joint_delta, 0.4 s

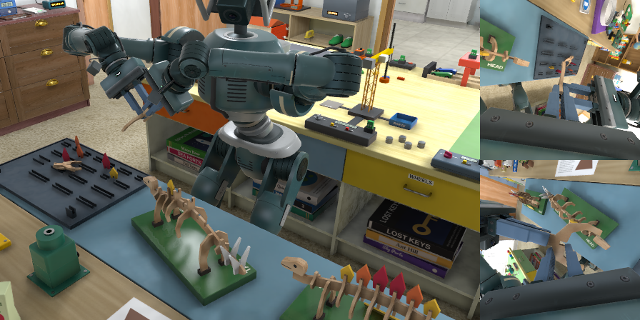R joints 103 42 -83 109 -59 58 37, 413 -7 304, 3 72 -69, 50 -61 -61, 20. L joints 122 41 -104 103 -39 55 51, 430 25 324, 0 -71 -71, 0 -71 71, 5. Torso joints 309. Base. Camera 1121 774 745, -72 -50 -49, -58 81 3

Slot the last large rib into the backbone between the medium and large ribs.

R500500500500500500500515 L499500500499501501499495 B500500500
